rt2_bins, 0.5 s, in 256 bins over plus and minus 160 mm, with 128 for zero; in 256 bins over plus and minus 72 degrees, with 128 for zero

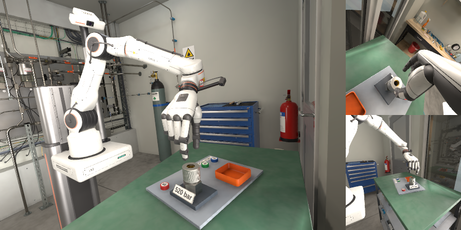R 636 63 174, 1 0 -100, 16 -99 0, 46, tips 22 20 177, 21 113 178, 9 62 106, -14 57 94, -30 56 85. Base. Camera 915 -379 364, -60 79 -14, 80 59 -10

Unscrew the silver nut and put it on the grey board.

0 125 128 113 128 128 128 184 127 133 128 128 124 128 128 128 128 128 128 128 128 128 128 128 128 128
